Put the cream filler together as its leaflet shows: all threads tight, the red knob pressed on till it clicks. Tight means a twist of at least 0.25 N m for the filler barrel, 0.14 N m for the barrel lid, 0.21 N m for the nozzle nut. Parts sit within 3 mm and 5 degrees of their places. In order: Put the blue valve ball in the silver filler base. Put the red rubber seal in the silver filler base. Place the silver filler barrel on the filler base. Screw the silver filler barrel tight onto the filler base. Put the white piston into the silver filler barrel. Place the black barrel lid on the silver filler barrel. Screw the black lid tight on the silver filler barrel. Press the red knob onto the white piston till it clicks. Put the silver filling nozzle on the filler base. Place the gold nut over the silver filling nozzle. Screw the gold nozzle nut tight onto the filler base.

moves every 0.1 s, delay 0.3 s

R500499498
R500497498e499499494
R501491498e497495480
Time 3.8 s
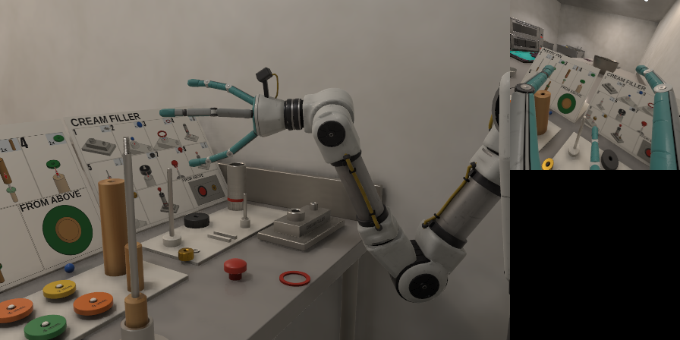C513 R464529477402507520521523595175t500404700i583548700m417548700e580602461

R501484498e496487469
R502476498e496478462
R501470498e495470461
R501464498e492464462
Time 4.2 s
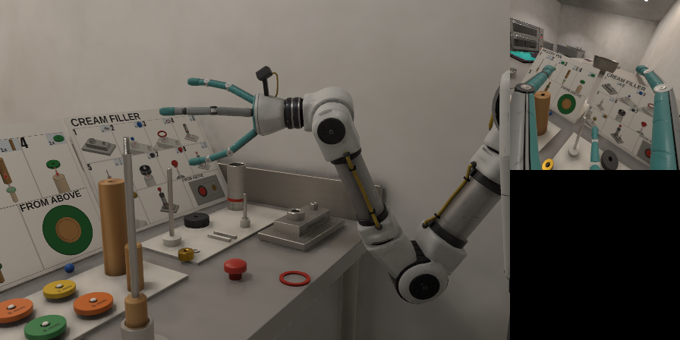C513 R464527477402507519521523595175t500404700i583548700m417548700e579601459

R500463498e492462466
R500463498e493462471
R500466498e496464475
R500469499e498465478
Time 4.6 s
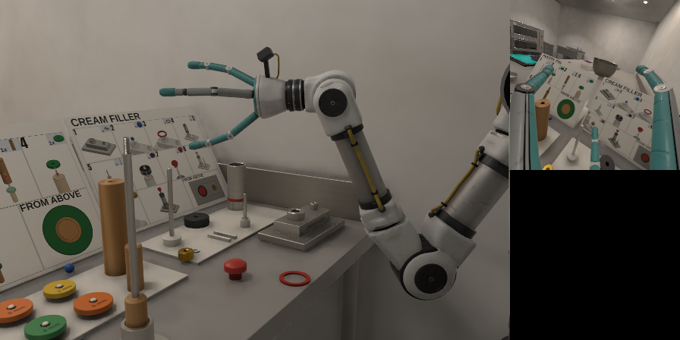C513 R464516476402507519520523595175t500404700i583548700m417548700e576590445

R500470499e499466480
R500470499e499466482
R500470499e499466483
R500471499e499466483
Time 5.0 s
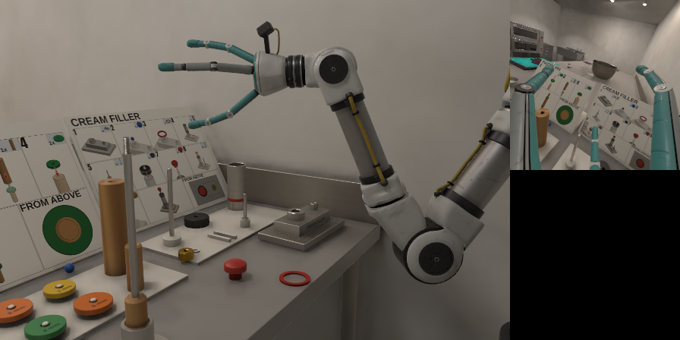C513 R464508476402507519520523595175t500404700i583548700m417548700e575581439

R500470499e498465483
R500470499e498465483
R500471498e499466484
R500471498e499467488
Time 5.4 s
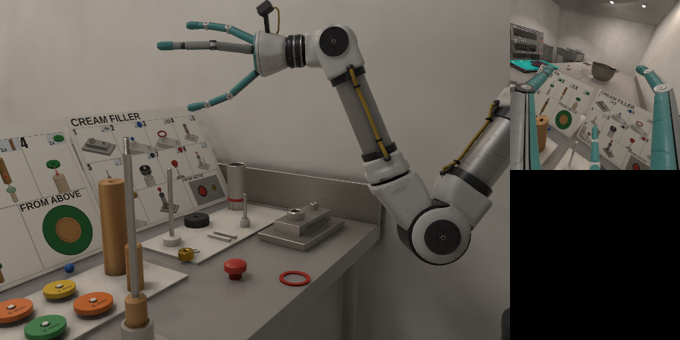C513 R464499477402507519521523595175t500404700i583548700m417548700e575571433

R500472498e500469492
R500474499e503472496
R500480499e505476498
hold
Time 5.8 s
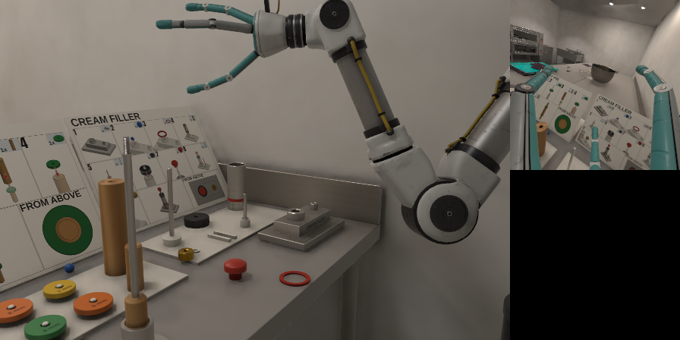C513 R464490477402507520521523595175t500404700i583548700m417548700e574560428

R500494498
hold
hold
hold
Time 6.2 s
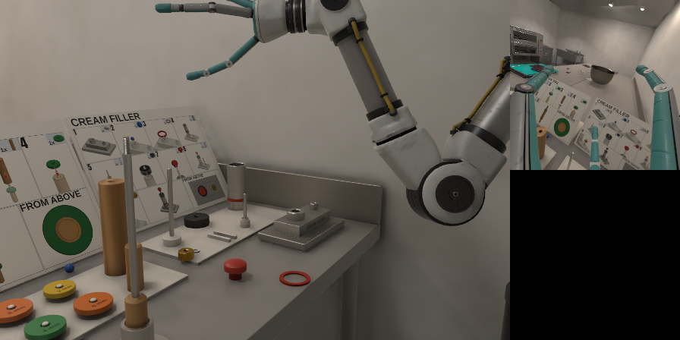C513 R464484477402507520521523595175t500404700i583548700m417548700e576552427

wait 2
B500504500
B500513500
B501525500
B502537500
